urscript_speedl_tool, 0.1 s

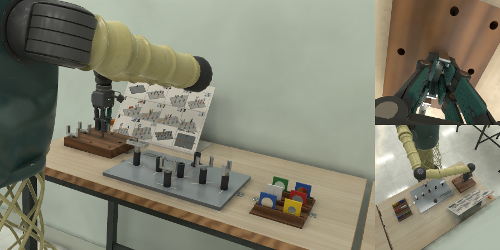R -301 514 1661, 0 100 0, -44 0 -90, 14. Base. Camera 590, 2 28 96, 100 -9 0

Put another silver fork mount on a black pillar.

speedl(in_tool([0.060, 0.017, -0.165, 0.01, -0.01, -0.13]), a=5)
rq_move(255)
set_base([0.000, 0.000, 0.00])
